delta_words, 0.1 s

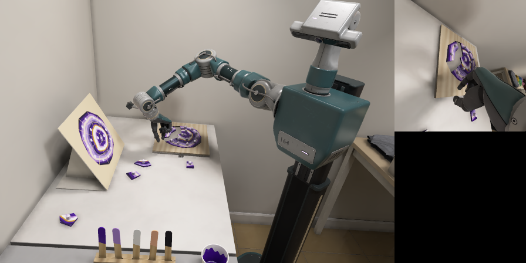R -107 632 1095, 14 98 -15, 51 6 86, 8, tips 15 30 124, 15 64 125, 7 43 73, -10 40 66, -22 39 59. Base. Camera 1512, 5 47 88, 99 -10 0

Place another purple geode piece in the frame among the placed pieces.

R left 29 down 1 near 51 tipaway 3 ccw 15 tipleft 5 open 1t500500500i500499500m500500500r500500500l500500500 B500500500
